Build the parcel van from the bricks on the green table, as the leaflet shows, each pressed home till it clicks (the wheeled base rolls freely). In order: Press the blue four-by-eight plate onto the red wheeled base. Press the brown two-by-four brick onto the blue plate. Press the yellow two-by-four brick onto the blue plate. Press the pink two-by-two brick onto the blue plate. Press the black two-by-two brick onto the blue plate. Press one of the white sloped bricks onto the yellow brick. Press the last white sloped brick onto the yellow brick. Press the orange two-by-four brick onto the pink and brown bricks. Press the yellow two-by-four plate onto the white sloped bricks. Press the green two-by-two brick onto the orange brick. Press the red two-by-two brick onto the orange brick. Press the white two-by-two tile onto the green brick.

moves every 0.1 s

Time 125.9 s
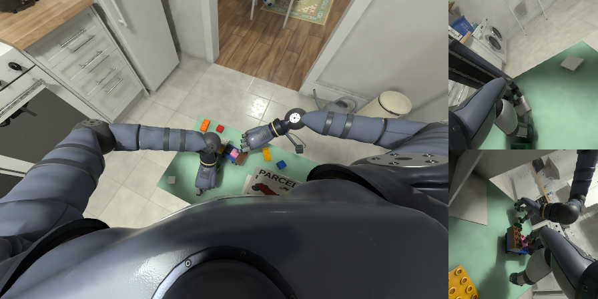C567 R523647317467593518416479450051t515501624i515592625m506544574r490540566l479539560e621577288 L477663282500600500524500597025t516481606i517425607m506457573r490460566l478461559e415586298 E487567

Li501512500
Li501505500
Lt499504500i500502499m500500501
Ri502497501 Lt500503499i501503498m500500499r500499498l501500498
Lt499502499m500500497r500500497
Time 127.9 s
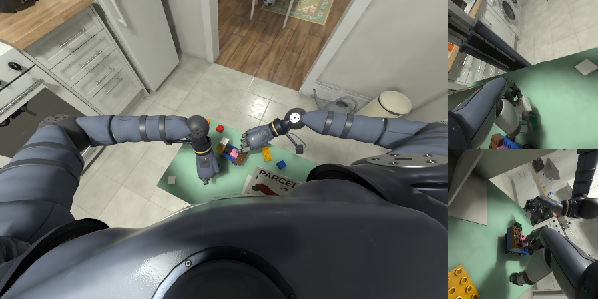C567 R523647317466593518416479450052t515501624i515592626m506544574r490540566l479539560e621576288 L482647292510598515487486598016t517476608i518434608m506455563r490458556l478458551e403579296 E487567

L508490517501483495500
L508490517500482496500
L508490517499482496500
Ri502496500 L508490517498482497500
L509490517497483498500
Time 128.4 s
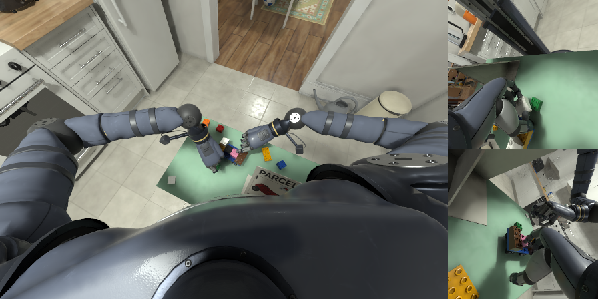C567 R523647317466593518416479450051t515501624i515592626m506544574r490540566l479539560e621576288 L487641301511598518455489588016t517476608i518434608m506455563r490457556l478458551e400579294 E487567

L509490517496483498500e500497502
L509491517495483499500
L509491517494483500500
L509492517493483501500
L508494517493483503500
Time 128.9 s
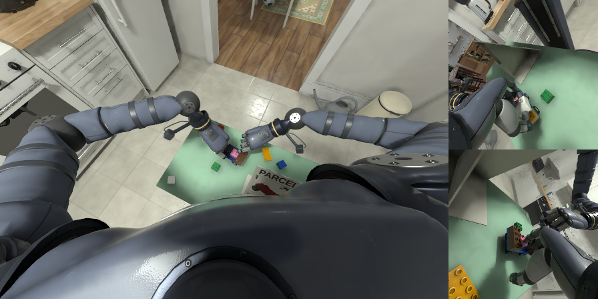C567 R523647317466593518416479450051t515501624i515592625m506544574r490540566l479539560e621576288 L492636310507599510429498570016t517476608i518434608m506455563r490457556l478458551e401578296 E487567

L508499515492485503500
L507505513493487503500
L504511509495492503500
Ri501496501 L502515504498496502500
L500512501
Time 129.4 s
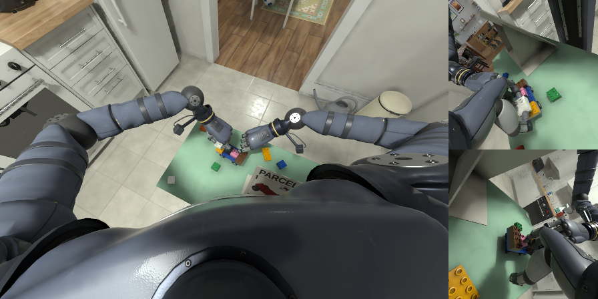C567 R523647317466593518416479450051t515501624i515592625m506544574r490540566l479539560e621576287 L494640315500600500416500555016t517476608i518434608m506455563r490457556l478458551e406580297 E487567

L500505501500500500500
Ri501496501
hold
L500500500
hold
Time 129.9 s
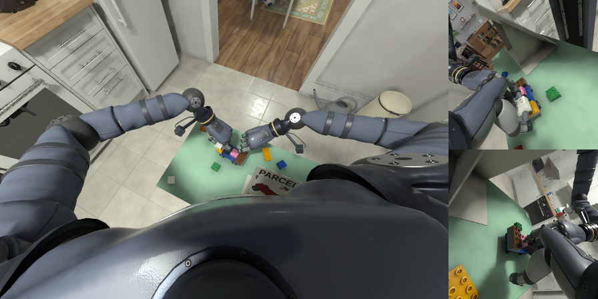C567 R523647317466593518416479450052t515501624i515593625m506544574r490540566l479539560e621576287 L494641316500600500416500555016t517476608i518434608m506455563r490457556l478458551e406581297 E487567

hold
L501501499500498502500
L502503498499497503500
L501505499
L500508500
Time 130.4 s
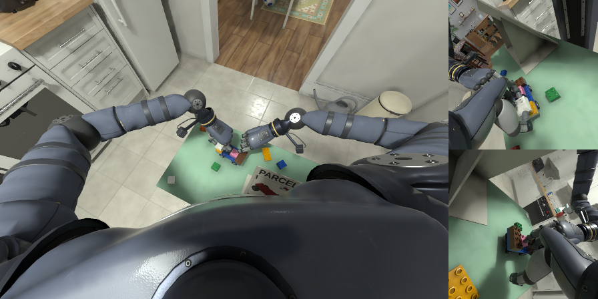C567 R523647317466593518416479450052t515501624i515593625m506544574r490540566l479539560e621576288 L495643315497600499415498552016t517476608i518434608m506455563r490457556l478458551e407581298 E487567

L500509500
Ri502496501 L500508500e502500501
L500507500
L500506501
L500505501
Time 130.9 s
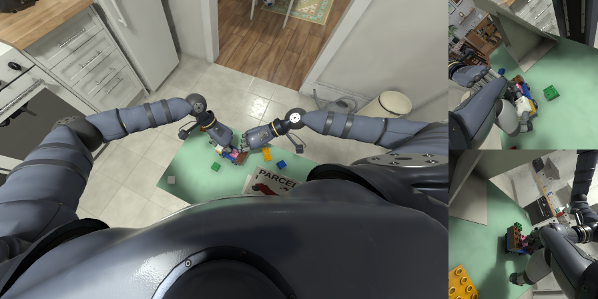C567 R523647317466593518416479450052t515501624i515593626m506544574r490540566l479539560e621576288 L495647315497600499415498552016t517476608i518434608m506455563r490457556l478458551e408582297 E487567

L500504501
L500502500
Ri502495500 L500501499
hold
L500501499
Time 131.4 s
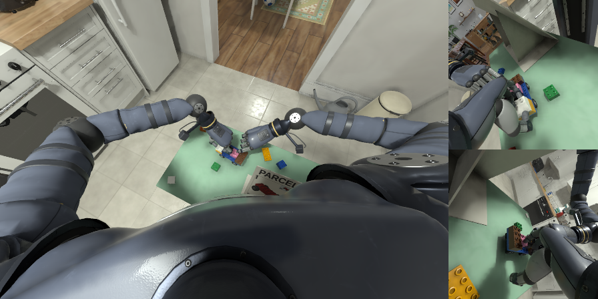C567 R523647317466593518416479450051t515501624i515592625m506544574r490540566l479539560e621576287 L495647315497600499415498552016t517476607i518434608m506455563r490457556l478458551e408583297 E487567

L501501500
hold
Ri501496501 L500501501
L499501502
hold
